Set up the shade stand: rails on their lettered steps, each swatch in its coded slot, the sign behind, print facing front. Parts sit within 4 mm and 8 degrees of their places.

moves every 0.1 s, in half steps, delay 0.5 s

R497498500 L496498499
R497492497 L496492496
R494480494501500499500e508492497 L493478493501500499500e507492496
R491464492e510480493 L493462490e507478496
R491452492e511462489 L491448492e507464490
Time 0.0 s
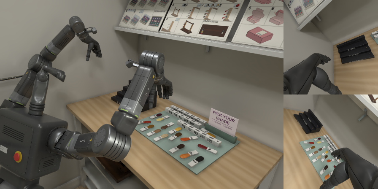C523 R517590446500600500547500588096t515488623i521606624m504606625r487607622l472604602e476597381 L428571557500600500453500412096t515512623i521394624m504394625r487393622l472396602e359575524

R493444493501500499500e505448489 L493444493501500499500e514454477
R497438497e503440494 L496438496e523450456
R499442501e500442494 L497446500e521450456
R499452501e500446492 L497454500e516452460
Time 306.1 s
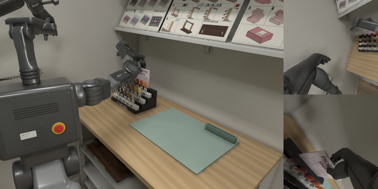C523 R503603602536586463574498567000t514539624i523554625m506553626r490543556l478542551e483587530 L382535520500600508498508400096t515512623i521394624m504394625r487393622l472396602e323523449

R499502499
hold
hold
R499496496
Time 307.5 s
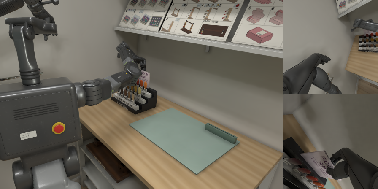C523 R503606602534587465574498567001t515538625i523554625m506553626r490543556l478542551e485589529 L382535520500600508498508400096t515512623i521394624m504394625r487393622l472396602e323523449

Ri500505500m500507499r500498506l501498505
Rr500499503l501499504
Rr500497504
Rr500498503l500500502
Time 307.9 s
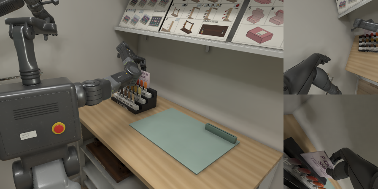C523 R503606602534587465574498567006t515535625i523557625m506556626r490543556l478542551e485589529 L382535520500600508498508400096t515512623i521394624m504394625r487393622l472396602e323523449

Rr500499503
R500494497r500500502l500500502
R500492497
R500488497r500501502l500500502
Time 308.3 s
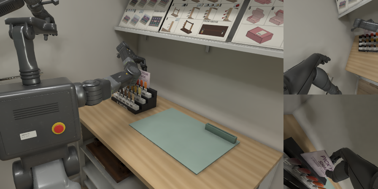C523 R503606602534587465574498567018t515530625i523563625m506564625r490541561l478540555e485589529 L382535520500600508498508400096t515512623i521394624m504394625r487393622l472396602e323523449

R499482496
R499474496l501500501
R499466496l501500501
R500456497
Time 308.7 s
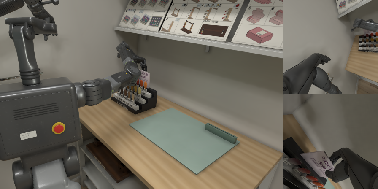C523 R503606602534587465574498567019t515530625i523563625m506564625r490539565l478540557e485589529 L382535520500600508498508400096t515512623i521394624m504394625r487393622l472396602e323523449

R499450496e489472506
R497448494
R496450490503498500500
R488464478507494501500
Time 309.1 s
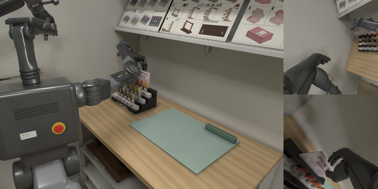C523 R503603602534587465574498567019t515530625i523563625m506564625r490540566l479540559e485588530 L382535520500600508498508400096t515512623i521394624m504394625r487393622l472396602e323523449

R484476462511492500500e553500465
R480484452514490500500m500499500e570484451 Le504498501
R477488444514488503500t500496500i500504500m500503500e576472440 Le506498503
R468496430520484505500t500491500i500510500m500509500e582484427 Le504500501
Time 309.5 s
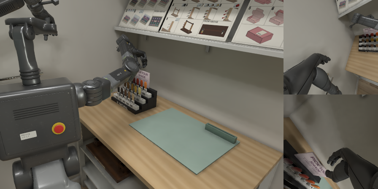C523 R503594601534587465574498567019t515530625i523563625m506564625r490541566l479539560e482583531 L382535520500600508498508400096t515512623i521394624m504394625r487393622l472396602e323523450

R459500416526480508500t500486500i500514500m500514500e581508420
R453502402531474511500t500487500i500513500m500513500e581530411
R452500392534470514500
R449498386538468515500
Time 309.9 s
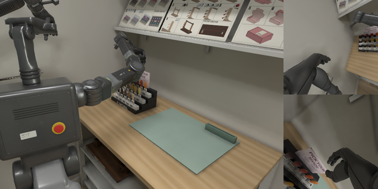C523 R500589595536590474570492571019t515530625i523563625m506564625r490541566l479539560e491581525 L383535520500600508498508400096t515512623i521394624m504394625r487393622l472396602e323523449

R449498386537470516500
R452500395533472515500e540554413
R459500410524478512500e527552432
R467500431516484510500
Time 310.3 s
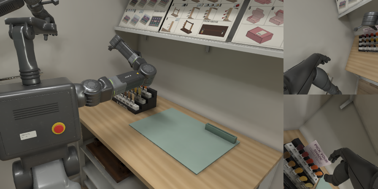C523 R492590579534594497558481579048t515516625i523579625m506579625r490541566l479539560e507582510 L382535520500600508498508400096t515512623i521394624m504394625r487393622l472396602e323523449

R475498454509490508500
R483500472504494504500
R490498487
hold
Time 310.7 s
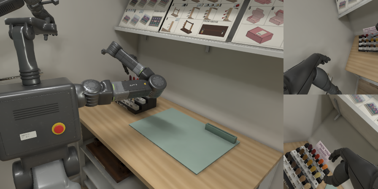C523 R483590559523594527544466583052t515513625i523580625m506581625r490541566l479539560e518591492 L383535519500600508498508400096t515512623i521394624m504394625r487393622l472396602e323523449

hold
R499498499
R499498499t500502500i500499500m500499500
R496500510500502500500t500508500i500493500m500493500
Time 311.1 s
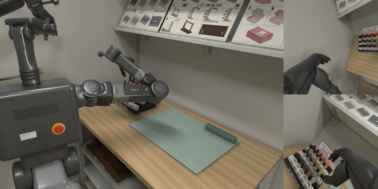C523 R479590550517592534541462583052t515513625i523580625m506581625r490541566l479539560e520597485 L383535519500600508498508400096t515512623i521394624m504394625r487393622l472396602e323523449

R493502527500504500500t500513500i500488500m500488500
R489512551499508501500t500512500i500488500m500488500
R485522572499514501500t501502500i500499500m500499500
R481532594497522503500t501507498i500497499m500496498r500500498l500500499
R479538608497528503500t500503500i500496500m500496500r500499500l500499500
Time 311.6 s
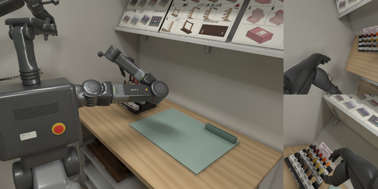C523 R479590550517593534541462583050t515514625i523580625m506580625r490541566l479539560e520597485 L383535519500600508498508400096t515512623i521394624m504394625r487393622l472396602e323523449

R478540618497532503500t500503499i500498500m500497500
R476542622497532503500t500508498i500496499m500496499r500500498l500500498
R478540615497530503500t500500501i500498500m500499500r500501500l501500500e438466584
R480538606499526504500t500503500i500498500m500498500r500501500e437470576
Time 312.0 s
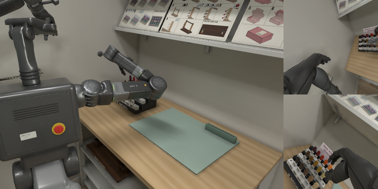C523 R477593561518593531547464580030t515525625i523570625m506570625r490541566l479539559e518593491 L383535519500600508498508400096t515512623i521394624m504394625r487393622l472396602e323523449

R486534584500522503500t500496501i500502501m500501501r500500501l500500501e447478557
R490536560501516501500i500500501l500500501
R493532533
R497526511i500499500
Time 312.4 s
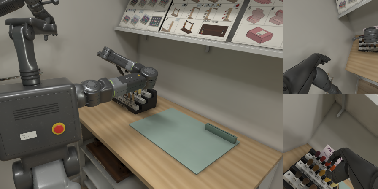C523 R473602584522595524564468570018t515532623i524565625m506565624r490540565l478539558e509585507 L383535520500600508498508400096t515512623i521394624m504394625r487393622l472396602e323523449

R500514500
R500504497500500500500
hold
hold
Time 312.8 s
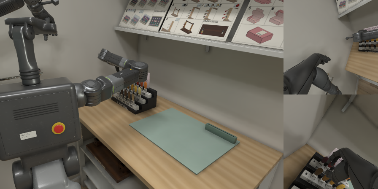C523 R470610600523595520573470561021t515529624i524565626m506565625r490540566l479539560e497580520 L382535520500600508498508400096t515512623i521394624m504394625r487393622l472396602e323523449

R504514501500502500500
R510530504
R513538504
R510534504
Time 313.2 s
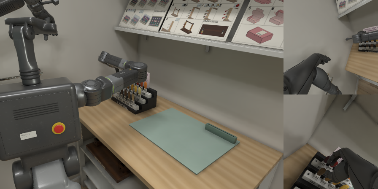C523 R470613601523595520574469560021t515529624i524564626m506565625r490540566l479539560e496581521 L383535520500600508498508400096t515512623i521394624m504394625r487393622l472396602e323523449

R506528503
R501524501
R496516496
R491508492
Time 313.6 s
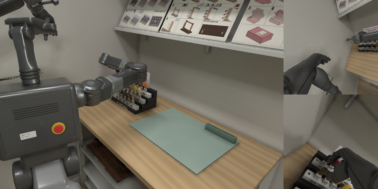C523 R471617602524595519574470560021t515529624i524564626m506565625r490540566l479539560e496582521 L382535520500600508498508400096t515512623i521394624m504394625r487393622l472396602e323523449

R490500490
R491498492
R493496493
R494496494
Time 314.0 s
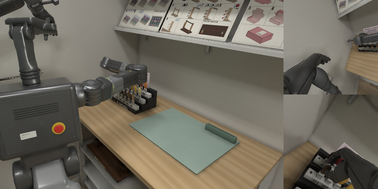C523 R472623603524595519574470560021t515529624i524564626m506565625r490540566l479539560e497584521 L382535520500600508498508400096t515512623i521394624m504394625r487393622l472396602e323523449

R496496496
R499494496
R500488497
R501480499
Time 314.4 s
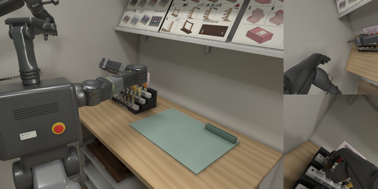C523 R471624602524595520574469560021t515529624i524564626m506565625r490540566l479539560e497584521 L382535520500600508498508400096t515512623i521394624m504394625r487393622l472396602e323523449

R501470499
R500460497
R494452494
R491452492
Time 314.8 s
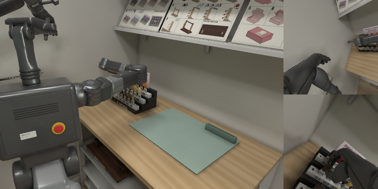C523 R470624601524595519574469560021t515529624i524564626m506565625r490540566l479539560e497584521 L382535520500600508498508400096t515512623i521394624m504394625r487393622l472396602e323523449

R493468493
R497484494
hold
hold
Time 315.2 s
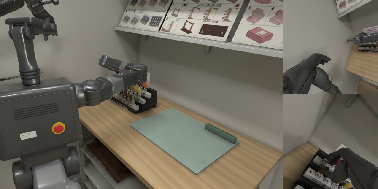C523 R470618601523595519574470560021t515529624i524564626m506565625r490540566l479539560e497583521 L382535520500600508498508400096t515512623i521394624m504394625r487393622l472396602e323523449

hold
R504486493e507490496
R511478483
R526476464
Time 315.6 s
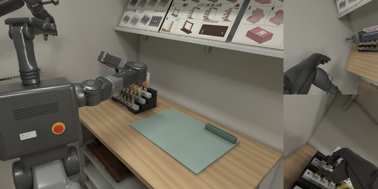C523 R469613600524595519574470560021t515529624i524564626m506565625r490540566l479539560e496582521 L382535520500600508498508400096t515512623i521394624m504394625r487393622l472396602e323523449

R542484446
R553486434501500499500
R553492434
R542502449
R528514466
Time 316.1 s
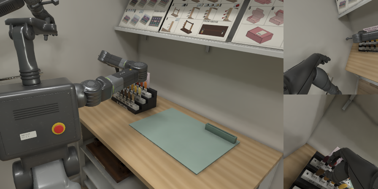C523 R470611599523595520574469560021t515529624i524565626m506565625r490540566l479539560e497581520 L382536520500600508498508400096t515512623i521394624m504394625r487393622l472396602e323523449

R512520481
R501520493
hold
R499502499
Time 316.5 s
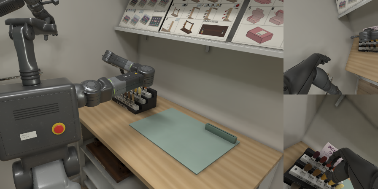C523 R480609588524595520574469560021t515529624i524565626m506565625r490540566l479539560e507584510 L383535520500600508498508400096t515512623i521394624m504394625r487393622l472396602e323523449

hold
hold
R504514504
R509530508
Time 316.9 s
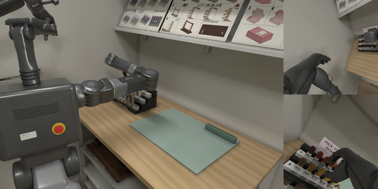C523 R484613584524595520574469560021t515529624i524565626m506565625r490540566l479539560e511587505 L383535519500600508498508400096t515512623i521394624m504394625r487393622l472396602e323523449

R511538508497500500500
R509534506
R506530503
R503526500
R497516497
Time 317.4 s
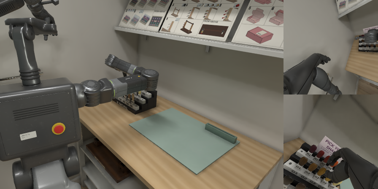C523 R485615584524595520574469560021t515529624i524565626m506565625r490540566l479539560e511587505 L382535519500600508498508400096t515512623i521394624m504394625r487393622l472396602e323523449

R493508493
R489502492
R489498492
R490498493
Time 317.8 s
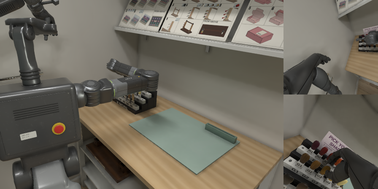C523 R486622586524595519574470560021t515529624i524565626m506565625r490540566l479539560e511588505 L383535520500600508498508400096t515512623i521394624m504394625r487393622l472396602e323523449

R494496494
R496496496
R497494497
R500490500
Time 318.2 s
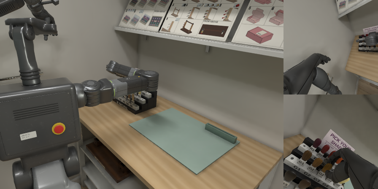C523 R485624585524595519574469560021t515529624i524565626m506565625r490540566l479539560e511588505 L383535520500600508498508400096t515512623i521394624m504394625r487393622l472396602e323523449

R501482501
R500470500
R497460497
R494452494
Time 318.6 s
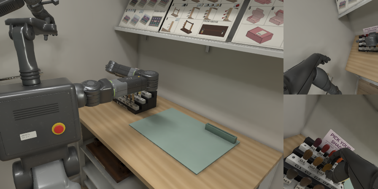C523 R484624584524595519574470560021t515529624i524565626m506565625r490540566l479539560e511588505 L383535520500600508498508400096t515512623i521394624m504394625r487393622l472396602e323523449

R493452493
R493466493
hold
hold
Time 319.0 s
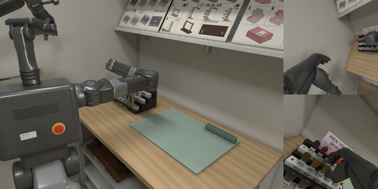C523 R484620584524595519574470560021t515529624i524565626m506565625r490540566l479539560e511588505 L383535520500600508498508400096t515512623i521394624m504394625r487393622l472396602e323523449

hold
hold
R499498499
R497498500
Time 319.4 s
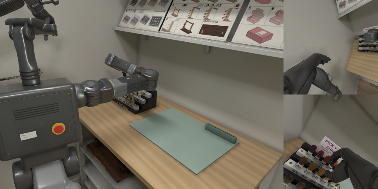C523 R483613583524595519574470560021t515529624i524565626m506565625r490540566l479539560e510587506 L382535519500600508498508400096t515512623i521394624m504394625r487393622l472396602e323523449

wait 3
R500482497
R498464493501498499500
R494450472503490497500
R489446445503480497500t500497500i500503500m500503500
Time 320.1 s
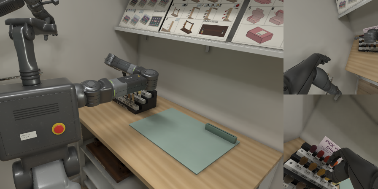C523 R483613584524595519574470560021t515529624i524565626m506565625r490540566l479539560e510587506 L383535520500600508498508400096t515512623i521394624m504394625r487393622l472396602e323523449

R486442417504468496500t500491500i500509500m500508500
R486442400504462496500t500486500i500514500m500513500
R486448397506460497500t500488500i500512500m500512500
R486454405506464497500e527540435 Le504498501
R488462424503472497500
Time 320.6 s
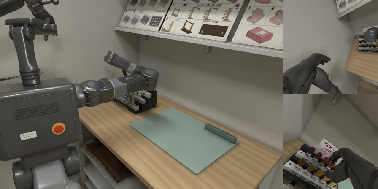C523 R483608582524595520572469562021t515529624i524565626m506565625r490540566l479539560e511587505 L382535520500600508498508400096t515512623i521394624m504394625r487393622l472396602e323523449

R488470441501478499500
R490478459500486500500
R493486473500492500500
R496492487
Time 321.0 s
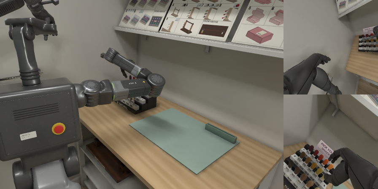C523 R481597564521593529555464576046t515516624i524578626m506577625r490540566l479539560e518591492 L383535519500600508498508400096t515512623i521394624m504394625r487393622l472396602e323523449

hold
hold
hold
hold
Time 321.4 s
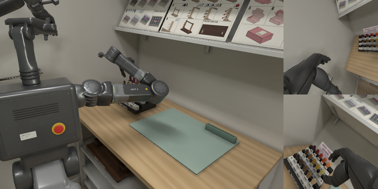C523 R479591552517592534542462582052t515514624i524580626m506580625r490540566l479539560e520596485 L383535519500600508498508400096t515512623i521394624m504394625r487393622l472396602e323523449

hold
R496496499
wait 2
R497498500
hold
